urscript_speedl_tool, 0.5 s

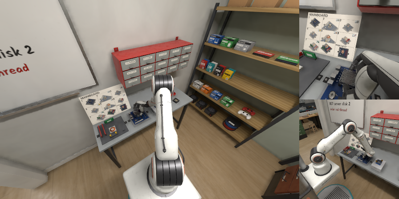R -143 843 664, -43 86 -26, -53 -1 85, 36, tips 21 27 165, 22 105 165, 9 64 89, -14 61 79, -31 59 72. Base. Camera 881, 0 70 72, 100 0 0

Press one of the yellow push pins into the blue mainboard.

speedl(in_tool([0.031, 0.000, -0.051, 0.00, 0.00, 0.00]), a=5)
rq_move(189)
set_thumb([0.002, 0.000, -0.002])
set_index([0.000, 0.003, 0.001])
set_middle([0.000, -0.002, 0.016])
set_ring([0.001, -0.003, 0.011])
set_little([-0.002, -0.003, 0.008])
set_base([0.000, 0.000, 0.000])
